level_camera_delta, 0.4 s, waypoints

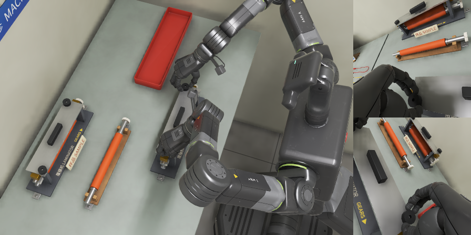R 47 1338 949, 0 100 0, -96 1 -27, 24, tips 16 27 124, 25 66 125, 7 68 125, -10 43 56, -22 42 51. L 0 1338 693, 0 100 0, 96 0 27, 24, tips 16 -27 124, 24 -65 125, 6 -68 125, -10 -43 56, -22 -42 51. Base. Camera 1456, 1 85 52, 100 -1 0

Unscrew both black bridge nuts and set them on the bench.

R499498499500585500510t500496500i499507500m500504500r500499504l500499504 L502497499501584499511t500504500i500494500m500495500r500502506l500502505 B500500500
